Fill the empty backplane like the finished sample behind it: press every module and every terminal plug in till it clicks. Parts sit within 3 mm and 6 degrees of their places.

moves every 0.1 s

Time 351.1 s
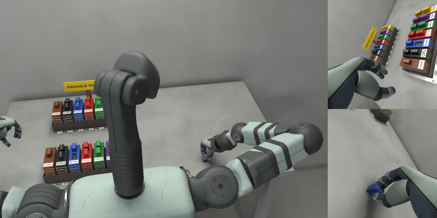C540 R543748473500600500459500591012t513526604i520550605m505551605r491534554e599662411 L372699449500600500464500407030t513482605i520440605m506440605r491466556e356656361

R491474498500497500500i499494498m500494498
R476465497500493500500r500500498
R461462495500488500500r500500498
R450466495500485500500
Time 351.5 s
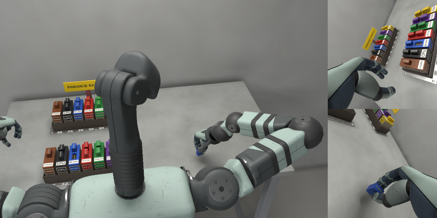C540 R534735472500600501450499587011t513526604i520550605m506550605r491534551e596655414 L372699448500600500464500407030t513482605i520440605m506440605r491466556e356655361

R444472494500484500500t501511497r500500498
R441479493500483500500e466475532
R440482493500482500500r500501498
R439485493500482501500
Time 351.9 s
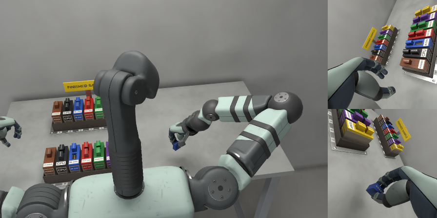C540 R510726470501600501431500572011t513526604i520550605m506550605r491534549e583644426 L372699449500600500464500407030t513482605i520440605m506440605r491466556e356655361

R439486493500482501500
R439488492500482501500r500501498
R439488493500482500500
R440488493500482500500e453494520
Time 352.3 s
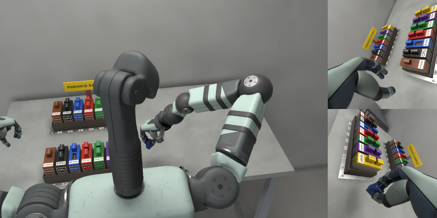C540 R484721467500600500414500552011t513526604i520550605m506550605r491536547e563636436 L372699449500600500464500407030t513482605i520440605m506440605r491466556e356656361

R440487493500482501500
R441488493500482501500
R440488493500482500500
R440489492500482500500
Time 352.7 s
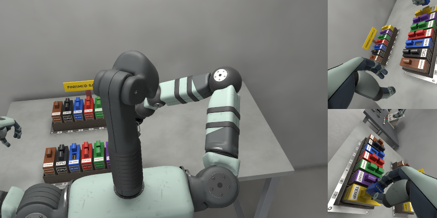C540 R459716464501600500404500527011t513526604i520550605m506550605r491536547e542635442 L372699449500600500464500407030t513482605i520440605m506440605r491466556e356656361

R440490492500482501500
R440493493500482501500
R440497493501482501500e444516500
R443506492501482500500e443523498
